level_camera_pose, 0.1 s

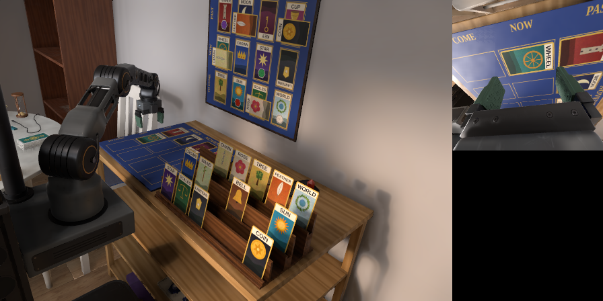R -309 544 1378, 0 100 0, 75 0 66, 94. Base. Camera 635, 3 44 90, 100 -6 0
R423636594500600500575500566094 B500500500

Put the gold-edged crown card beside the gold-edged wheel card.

R424635593500600500575500566060
